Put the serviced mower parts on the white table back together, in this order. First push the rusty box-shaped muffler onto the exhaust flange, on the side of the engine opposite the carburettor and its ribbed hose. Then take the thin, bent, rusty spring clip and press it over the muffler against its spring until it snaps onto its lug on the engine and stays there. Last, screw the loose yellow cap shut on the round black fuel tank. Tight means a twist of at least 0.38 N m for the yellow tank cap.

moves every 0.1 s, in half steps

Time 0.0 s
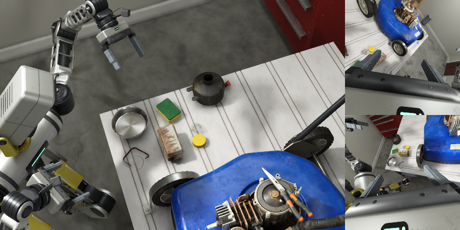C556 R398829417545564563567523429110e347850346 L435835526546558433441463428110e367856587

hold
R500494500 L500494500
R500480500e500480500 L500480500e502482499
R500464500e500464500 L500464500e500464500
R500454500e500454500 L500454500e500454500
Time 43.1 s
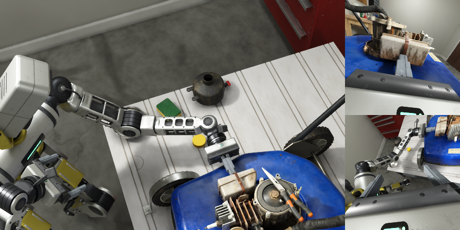C556 R398818418545564562567523429110e347839346 L516891444534500406406501466000e427897506

L501502479
L501502470
hold
L499504471
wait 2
L498504483
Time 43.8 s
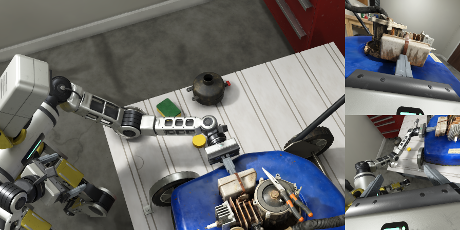C556 R398818418545564562567522429110e347839346 L517891444534500406406501466000e427897506

L496504493
L494504501
L494504505
hold
L500500504
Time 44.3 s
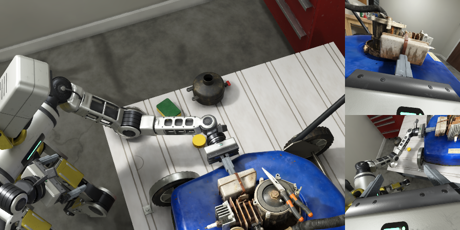C556 R398818417545564563567523429110e347839346 L516892445533500406406501467000e426898506

hold
hold
L500500500498500501521
hold
L500500500
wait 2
L502500499
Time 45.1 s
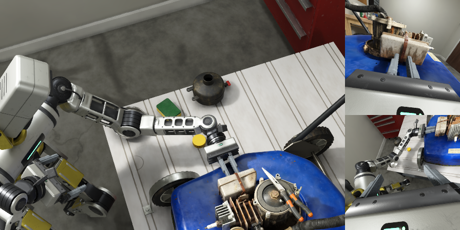C556 R398818418545564563567523429110e347839346 L516892445533499406406500467021e426898506

L503500496
L503498492
L503500487
L502500490
hold
hold
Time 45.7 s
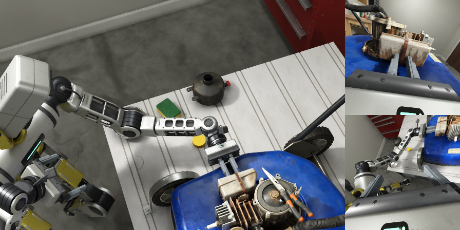C556 R398818418545564563567523429110e347839346 L516892443533499406406500467021e427897505

L501500497502500499479
hold
hold
L501500497500500500500
hold
hold
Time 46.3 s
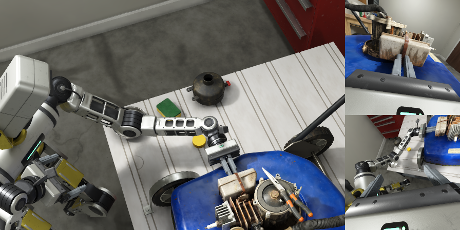C556 R398818418545564563567523429110e347839346 L517892443533500406406500467008e427896505

L498500501
L499498503
L498498505
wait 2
L500498500
L501498497
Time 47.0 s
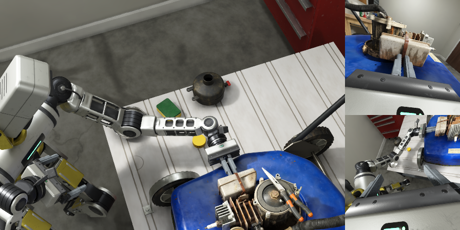C556 R398818418545564563567523429110e347839346 L517892443533500406406500467008e427896505

hold
hold
L501498497499500498512
hold
hold
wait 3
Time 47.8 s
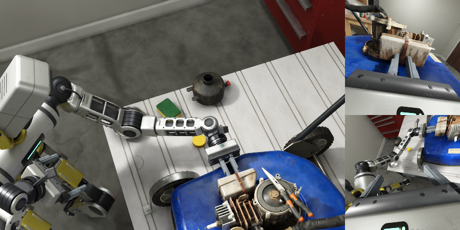C556 R398818418545564563567523429110e347839346 L517892443533499406406500467020e427896505

L496500509
L492500520
L488502538
L485502546
L488500530
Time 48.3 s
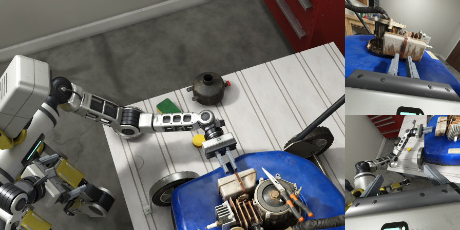C556 R398818418545564563567523429110e347839346 L514892451533499406406500467020e425900509

L496500511
hold
hold
L485498541506488508540
L466498580513476516540
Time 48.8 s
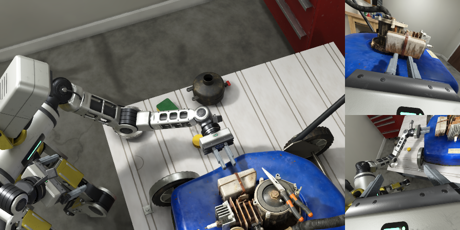C556 R398818417545564563567523429110e347839346 L512892457539504408408498461041e422903513

L456498599516472519540e435546589
L456498594514474520524
L457498596513474518500
L457502596513472518500
L459514592513472518500
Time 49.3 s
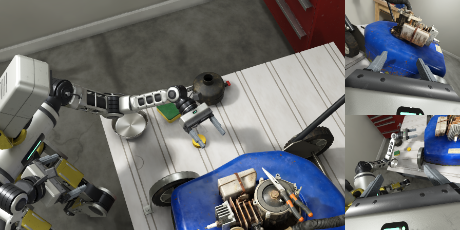C556 R398818417545564563567523429110e347839346 L500892483558524422422491438080e406911535

L462530589515470517500
L465550582515470517500
L469568576514470515500
L476584564513472513500
L480594553514472511500
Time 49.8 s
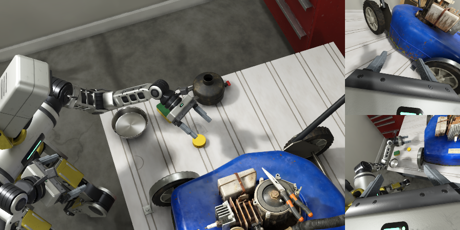C556 R398818418545564563567523429110e347839346 L492908503572541445443491419080e389915543

L482600545513474509500e441534458
L483602542513474509500e448538432
L484600539513476509500e453532430
L485596537513476507500
L485584532510480506500
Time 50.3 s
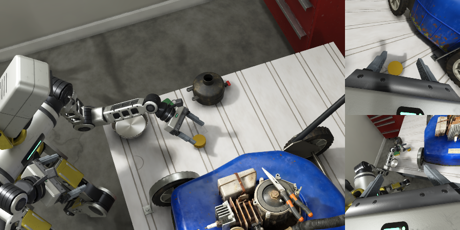C556 R398818418545564563567523429110e347839346 L488934513579552467463498407080e375923530

L488568526509484504500e476510452
L494538514506490504500e490508458
L497512504e498504479
hold
hold
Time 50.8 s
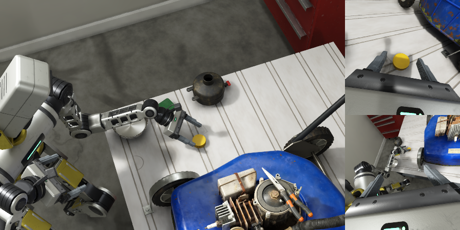C556 R398818417545564563567523429110e347839346 L486941516580554474468501405080e372924523

L509524495
L516546492
L516548492
L512534494
L505518497
